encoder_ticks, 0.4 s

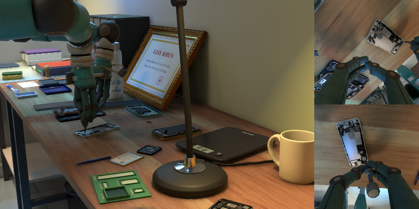R joints 113 55 -88 101 94 -77 153, 507 -109 61, 0 0 -100, 13 -99 0, 4, tips 0 -10 145, 12 8 146, -12 12 146. L joints 108 27 -70 47 -81 95 -95, 581 20 57, -28 -12 -95, -70 -65 29, 0, tips 0 4 145, 12 -4 146, -12 -5 146. Torso joints 382. Base. Camera 172 -1256 391, 43 87 -25, 90 -45 -2
3335,2678,1052,3198,3113,1173,3784,4,0,-10,145,12,8,146,-12,12,146,3274,2353,1251,2579,1131,3127,969,0,0,4,145,12,-4,146,-12,-5,146,382,0,0,2048

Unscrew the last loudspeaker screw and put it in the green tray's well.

3334,2677,1051,3198,3112,1174,3783,0,0,9,134,12,-2,142,-12,-9,135,3274,2352,1251,2577,1131,3128,969,0,0,3,144,12,-3,146,-12,-4,145,382,0,0,2048
